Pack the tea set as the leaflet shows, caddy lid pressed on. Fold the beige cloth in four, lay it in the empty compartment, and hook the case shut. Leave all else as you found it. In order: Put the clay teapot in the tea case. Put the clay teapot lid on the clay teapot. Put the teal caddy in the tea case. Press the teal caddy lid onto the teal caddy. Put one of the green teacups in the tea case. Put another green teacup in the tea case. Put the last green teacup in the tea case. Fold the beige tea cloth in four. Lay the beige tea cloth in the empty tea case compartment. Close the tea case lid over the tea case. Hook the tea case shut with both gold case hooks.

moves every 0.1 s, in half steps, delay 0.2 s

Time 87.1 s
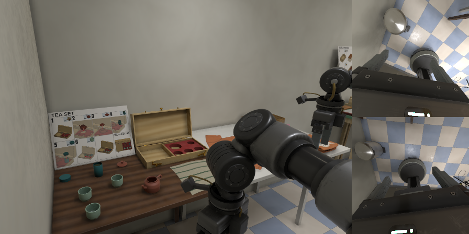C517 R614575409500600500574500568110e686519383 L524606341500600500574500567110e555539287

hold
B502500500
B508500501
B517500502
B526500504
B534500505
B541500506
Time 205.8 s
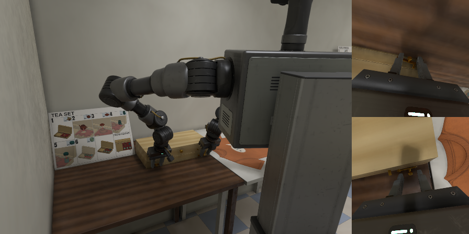C517 R545649538482591537590500543036e616564505 L478649507483593534410500456036e440544469

R500500500500500500500
hold
R498498498500500500497 L500500500
R496492499 L502492502
R491482495 L507482503
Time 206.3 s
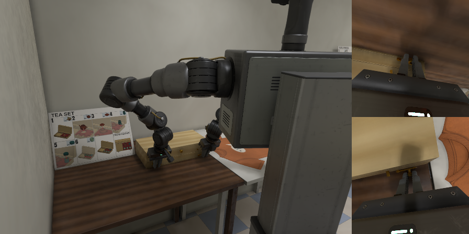C517 R545650539482591537590500543012e616565505 L478650507484593534410500457011e441544469

R485474492 L513474506
R478472489e482482503 L520472509
R472478486 L526478512
R467484485 L531484516
R469492484 L530492514
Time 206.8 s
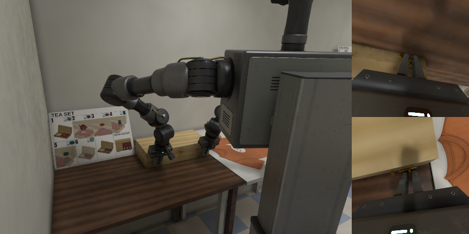C517 R544646538483591537590499543012e615563505 L479646508482593533410499456012e442543471

R476496487 L526496512
L518500510500500498506
R491500495 L509500505
hold
R495500497500500500522 L505500503502500498523
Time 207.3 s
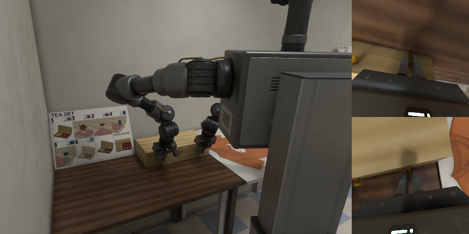C517 R538644535483591537590500543012e610561504 L484644510483593533410499456012e445543476

hold
hold
hold
hold
hold
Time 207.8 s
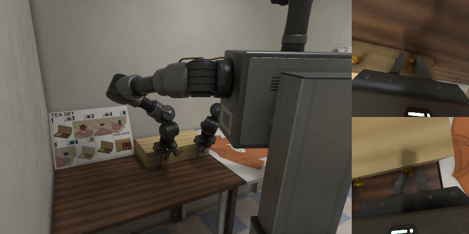C517 R538644535483591537590500543034e609561504 L485644511483593534410500456034e445543476

R502498500 L502496498
R503486495 L503484493
R508468489 L504468485
R519444477 L506446473e494466503
R531430465500500500540 L510428456498500500540e493454507
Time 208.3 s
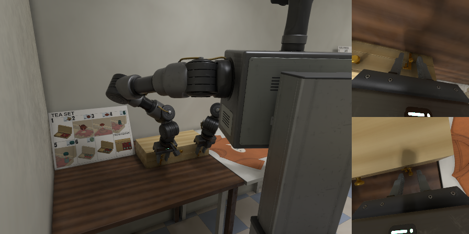C517 R538643535483591537590500543034e610561504 L485643510484593534410500456034e445542476

R543420459500500500540e539470529 L510418440498500500540e495450507
R548422457500500500540e533452532 L506422430500500500540e499454508
R543438461500500500540e520442529 L502440441500500500540
R532458473498500498540e511446523 L500458458500500502540
R518482485498500498540e504468512 L499480478498498502540
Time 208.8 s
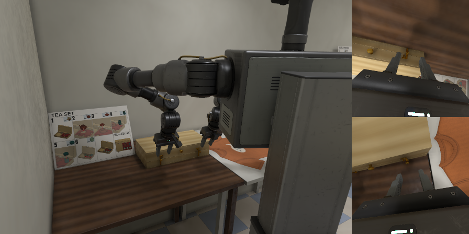C517 R546627527482591537590501543051e618555510 L487626499484593534410501457056e443532476

R508494497498500498531
L500500500498500500500
hold
hold
hold
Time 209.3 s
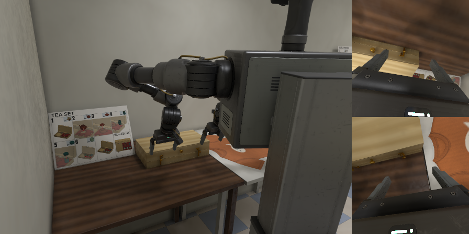C517 R550621523482591537590500543110e619548513 L487621493484593534410500456110e445528478

hold
hold
hold
L500500500
hold
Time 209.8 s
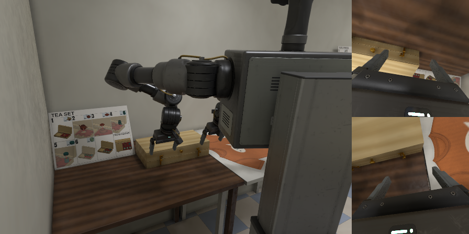C517 R550621523482591536590500544110e619548513 L487621493484593533410500457110e444528478

hold
hold
hold
hold
hold
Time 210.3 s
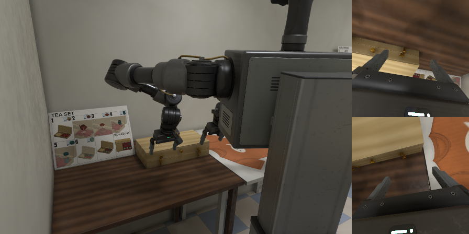C517 R550621523482591536590500544110e619548513 L487621493484593533410500457110e444528478

hold
hold
hold
hold
hold
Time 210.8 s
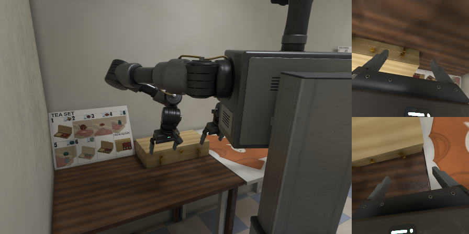C517 R550621523482591536590500544110e619548513 L487621493484593533410500457110e444528478

done
